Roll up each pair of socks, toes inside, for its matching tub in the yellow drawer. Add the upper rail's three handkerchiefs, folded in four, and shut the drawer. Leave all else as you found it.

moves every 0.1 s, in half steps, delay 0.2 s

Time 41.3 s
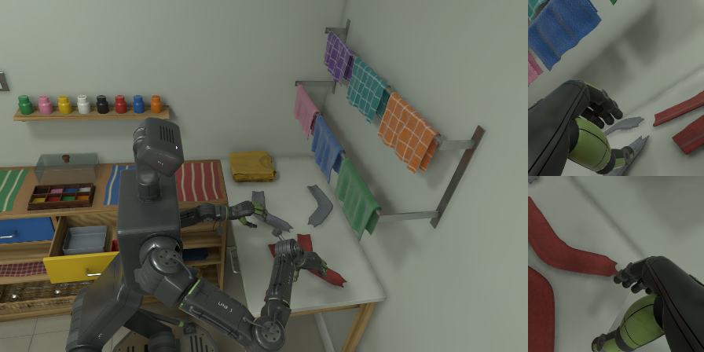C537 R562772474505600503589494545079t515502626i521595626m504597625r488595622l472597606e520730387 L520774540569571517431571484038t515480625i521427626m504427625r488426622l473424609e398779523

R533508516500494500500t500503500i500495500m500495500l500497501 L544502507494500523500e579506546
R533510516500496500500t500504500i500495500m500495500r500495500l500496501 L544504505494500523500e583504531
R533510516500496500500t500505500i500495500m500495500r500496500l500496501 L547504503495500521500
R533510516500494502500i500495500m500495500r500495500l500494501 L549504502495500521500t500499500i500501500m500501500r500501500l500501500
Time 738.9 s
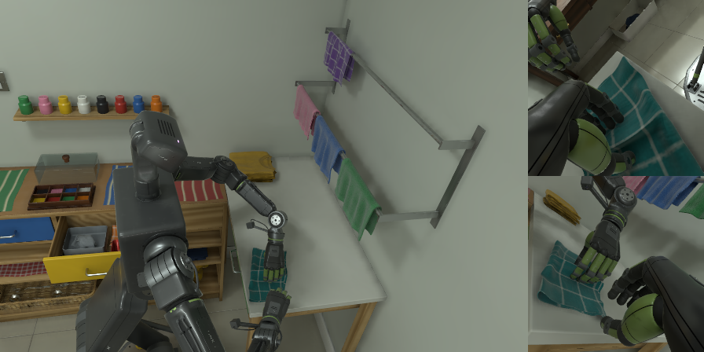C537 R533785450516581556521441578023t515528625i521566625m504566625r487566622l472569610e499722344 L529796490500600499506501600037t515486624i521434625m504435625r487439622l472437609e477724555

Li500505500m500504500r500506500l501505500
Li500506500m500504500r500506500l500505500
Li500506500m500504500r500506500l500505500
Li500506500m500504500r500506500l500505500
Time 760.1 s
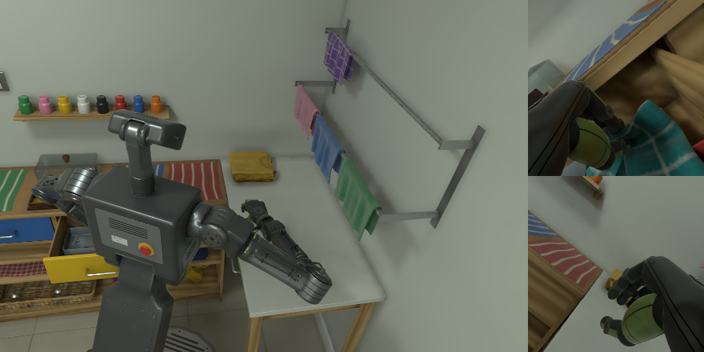C537 R505765537476581554467441574023t515528625i521566625m504566625r487566622l472569610e554725427 L374820565494589545512545412000t515470624i522455624m504454625r487453622l472451609e326735520

L499508504497498499500
L499508503
L499508503496500501500
L499508504
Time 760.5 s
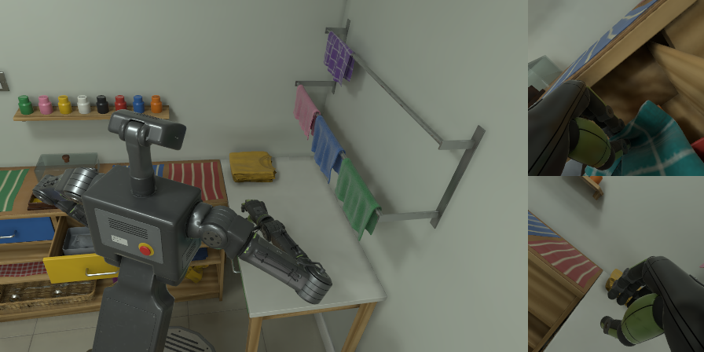C537 R505765537476581554467441574023t515528625i521566625m504566625r487566622l472569610e554725427 L374822566494590543513544411000t515470624i522455624m504454625r487453622l472451609e327736521

L500508506497500499500
L499508504496500499500
L497508505496500499500
L497508505496500499500
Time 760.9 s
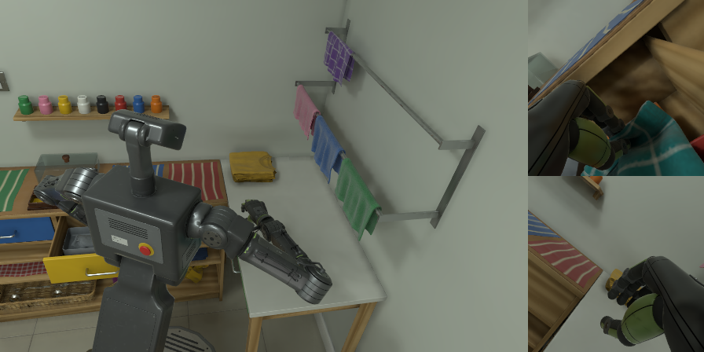C537 R505765537476581554467441574023t515528625i521566625m504566625r487566622l472569610e554725427 L374824567494591541513541410000t515470624i522455624m504454625r487453622l472451609e327736521

L497508505496500499500
L497508505496500499500
L498506507496500499500
L498506507
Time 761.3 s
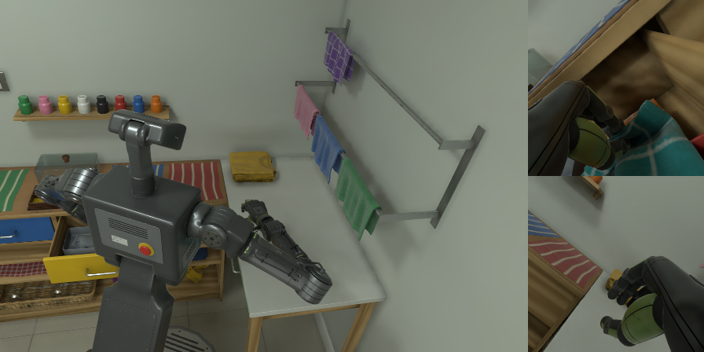C537 R505765537476581554467441574023t515528625i521566625m504566625r487566622l472569610e554725427 L373827568495593538513538408000t515470624i522455624m504454625r487453622l472451609e328736521

L498506507
L499508504
L497508505
L497506505
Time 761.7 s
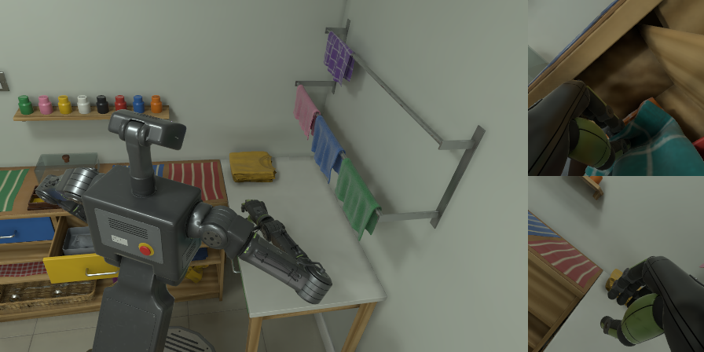C537 R505765537476581554467441574023t515528625i521566625m504566625r487566622l472569610e554725427 L373828570495593536513536408000t515470624i522455624m504454625r487453622l472451609e328736522

L498506507
L499506509
L499504509
L498502507
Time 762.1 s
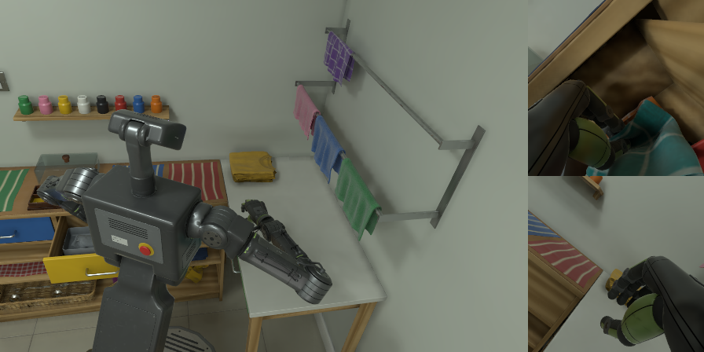C537 R505765537476581554467441574023t515528625i521566625m504566625r487566622l472569610e554725427 L373830572495593536513536408000t515470624i522455624m504454625r487453622l472451609e329737522

L496504508
L497504509
L499502509502500499500
L499502509504500501500
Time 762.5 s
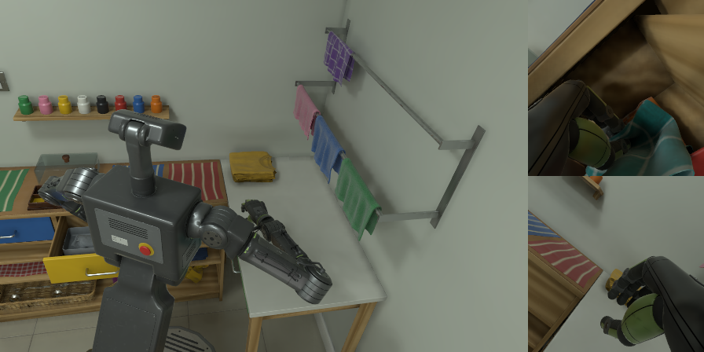C537 R505765537476581554467441574023t515528625i521566625m504566625r487566622l472569610e554725427 L372832574495593536513536408000t515470624i522455624m504454625r487453622l472451609e330738522

L499502509e509502508
L499502509504500501500
L497500509
L497500505504500499500
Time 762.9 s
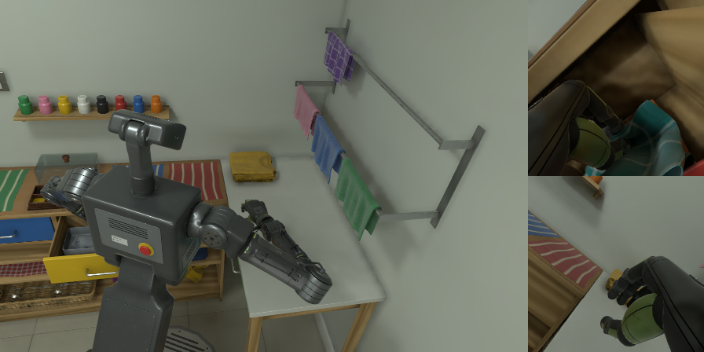C537 R505765537476581554467441574023t515528625i521566625m504566625r487566622l472569610e554725427 L372832576494592538513539409000t515470624i522455624m504454625r487453622l472451609e331739523

L497498505
hold
hold
Lt502479493
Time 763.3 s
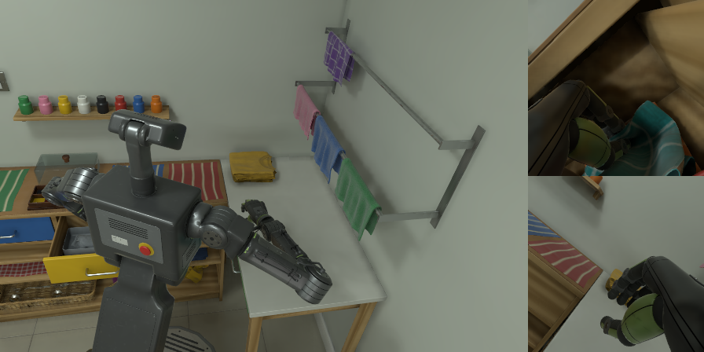C537 R505765537476581554467441574023t515528625i521566625m504566625r487566622l472569610e554725427 L372833577495591540513541410000t515470624i522455624m504454625r487453622l472451609e332739523

Lt501481495i498507497m500503498r500499500l500499500
L500500500501500502500t501486498i499499500m500497500r500495500l500495500
Lt500491500i500492501m500492500r500492500l500493500
Lt500494500i500490501m500492500r500492500l500493500
Lt500495500i500491500m500493500l500495500
Lt499498500i500493500m500495500r500497500l500496500
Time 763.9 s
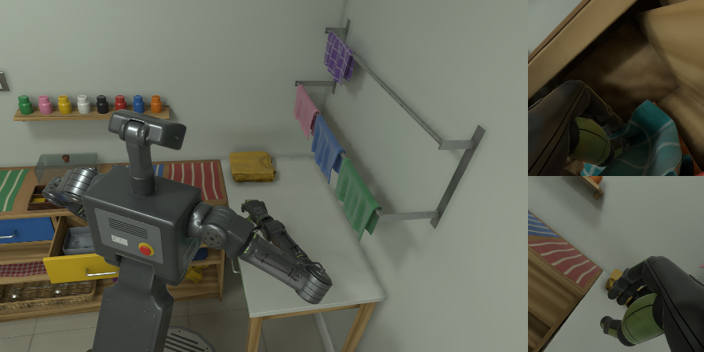C537 R505765537476581554467441574023t515528625i521566625m504566625r487566622l472569610e554725427 L372833578494591540513541410001t515466625i521450625m504449625r487448622l472447609e333740523

Lt500502500i500497500r500497500l500496500
L498498501t500503500
Lt500505500i500498500m500497500r500496500l500496500
Lt500503500i500499500m500498500r500498500l500498500
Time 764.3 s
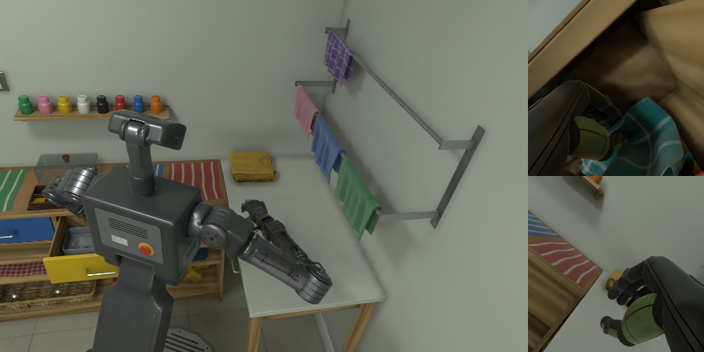C537 R505765537476581554467441574023t515528625i521566625m504566625r487566622l472569610e554725427 L372833578494591540513541410006t515462625i521441625m504442625r487443622l472441609e333740523

L500496500t500505500i500496500m500496500r500495500l500495500
L499496503t500502500i500498500m500498500r500498500l500498500
L499498503t500505500i500495500m500496500r500495500l500495500
Lt500502500i500498500m500498500r500498500l501498500
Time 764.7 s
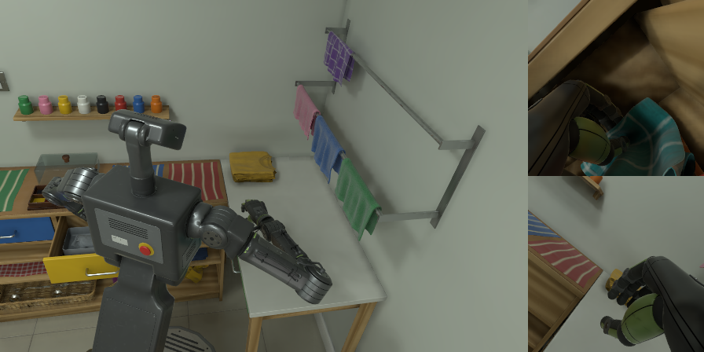C537 R505765537476581554467441574023t515528625i521566625m504566625r487566622l472569610e554725427 L372833578494591540513541410013t515467624i521439625m504439625r487439622l472437609e333739524

Lt500504500i500497500m500496500r500497500l501497500
L500498500l500498500
hold
hold
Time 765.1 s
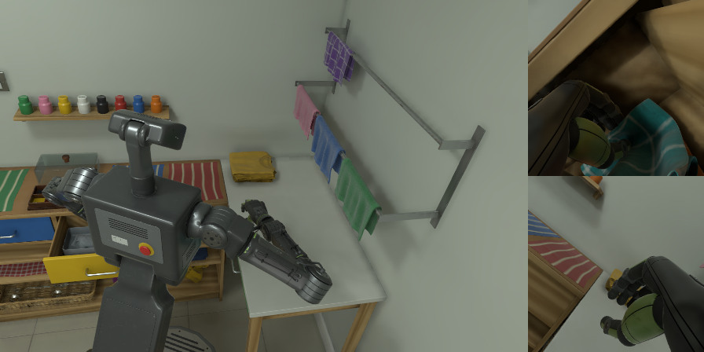C537 R505765537476581554467441574023t515528625i521566625m504566625r487566622l472569610e554725427 L371833578494591540513541410020t515471624i521435625m504435625r487435622l473433609e333739524

hold
Lt500499500i500501500m500501500r500503500l500503500
L497498497r500501500l500501500
L494496495503500501500t500498500r500505500l500505500
L492496496504500501500t501493498i500503499m500502499l500505500
L492496496504500501500t500499500i500501500m500501500
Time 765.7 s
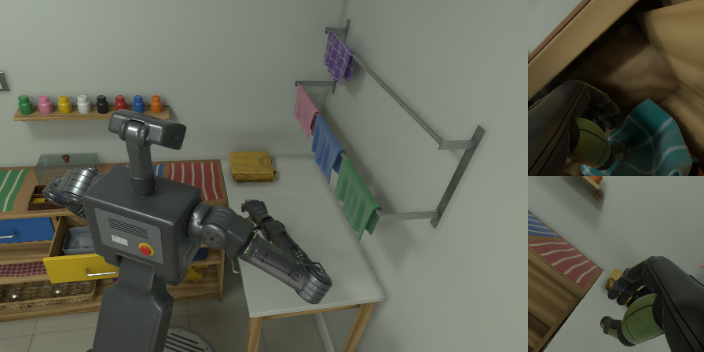C537 R505765537476581554467441574023t515528625i521566625m504566625r487566622l472569610e554725427 L371833579494591540513541410023t515472624i521435625m504434625r487435622l472433609e332739524

L490498495t501493498i500503499m500502499r500502500
L490498495502500499500t501488496i499506498m500503499
L490498495t500502501i500499501m500500501r500499500l500499500
L489498497t499502501i500499501m500499501r501500500l500501500
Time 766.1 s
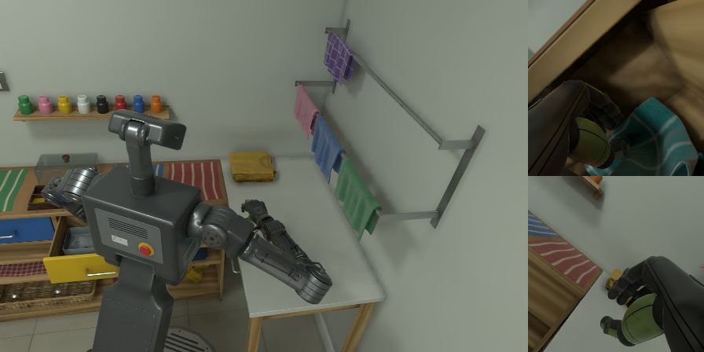C537 R505765537476581554467441574023t515528625i521566625m504566625r487566622l472569610e554725427 L370832578493590543512543411017t515468624i521437625m504435625r487439622l472438609e332739523

L491498497t500495499i500503500m500502500r500501500
L491498497t500503501i500500501m500502500r500500499l501500500
L491498499i500499500r500497500l501497500
L493498498t499507502r500497500l500497500
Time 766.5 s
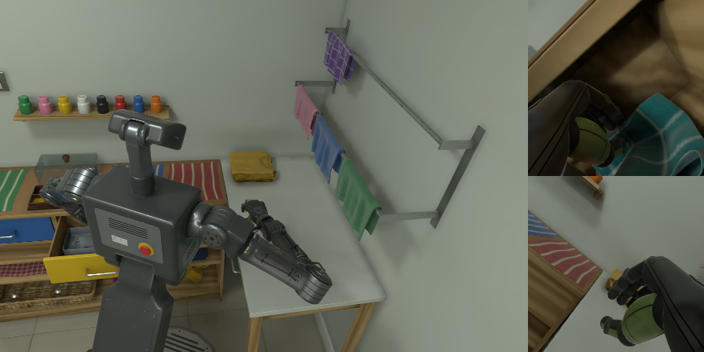C537 R505765537476581554467441574023t515528625i521566625m504566625r487566622l472569610e554725427 L368832577494590543513544411011t515464623i521439625m504436625r488440622l472438609e331739522

L495498497i500499500
L495498497
hold
hold
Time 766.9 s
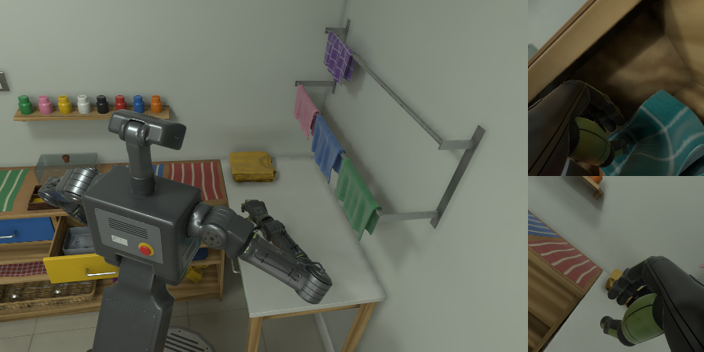C537 R505765537476581554467441574023t515528625i521566625m504566625r487566622l472569610e554725427 L366832577494590543513544411015t515468624i521438625m504438625r487437622l472436609e330738522

hold
L502498499
L504498499
L508498499
L510496499498500501500
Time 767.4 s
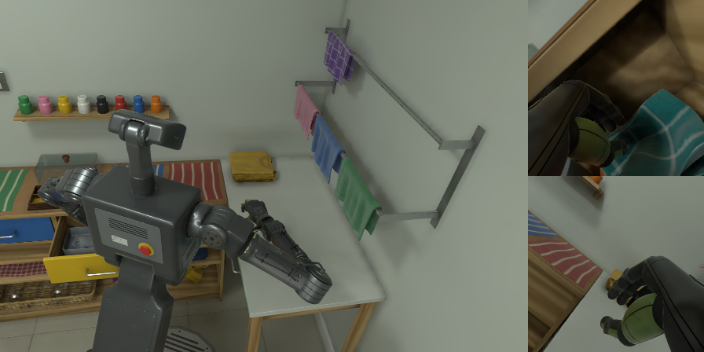C537 R505765537476581554467441574023t515528625i521566625m504566625r487566622l472569610e554725427 L366832577494590543513544411016t515468624i521438626m504438625r487437622l472435609e330738522

L510496499
L510496497497500499500
L510498497497500499500
L508498499
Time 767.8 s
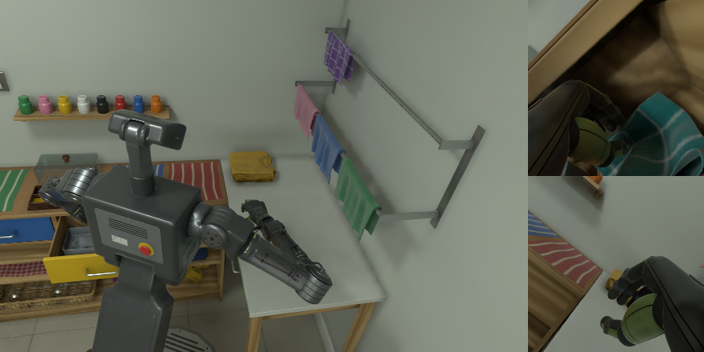C537 R505765537476581554467441574023t515528625i521566625m504566625r487566622l472569610e554725427 L368832577494590542512543410016t515468624i521438626m504438625r487437622l472435609e330738522

L508498499498500501500
L506496498
hold
L501498497
